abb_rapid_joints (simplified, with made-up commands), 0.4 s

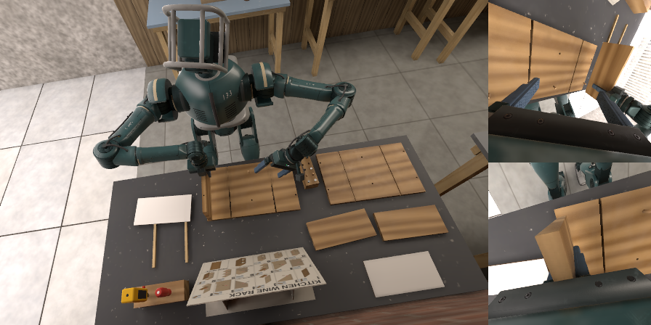R joints 101 34 -104 129 -88 78 -85, 317 -92 104, 0 0 -100, 2 100 0, 16. L joints 92 68 -86 115 -59 68 42, 398 177 199, -1 -62 -79, -1 -79 62, 110. Torso joints 351. Base. Camera 839 91 1105, -49 -1 -87, 13 99 -8
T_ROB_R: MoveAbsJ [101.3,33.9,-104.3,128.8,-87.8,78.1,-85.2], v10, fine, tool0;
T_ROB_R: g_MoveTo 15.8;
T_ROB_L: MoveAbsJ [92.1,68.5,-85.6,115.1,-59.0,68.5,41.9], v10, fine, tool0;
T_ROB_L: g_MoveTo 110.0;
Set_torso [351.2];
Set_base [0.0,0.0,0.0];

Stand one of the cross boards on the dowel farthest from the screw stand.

T_ROB_R: MoveAbsJ [101.5,34.0,-104.2,129.2,-88.0,78.2,-84.8], v40, fine, tool0;
T_ROB_R: g_MoveTo 0.3;
T_ROB_L: MoveAbsJ [92.1,68.5,-85.6,115.3,-59.1,68.5,42.1], v40, fine, tool0;
Set_base [-9.2,-12.2,0.1];
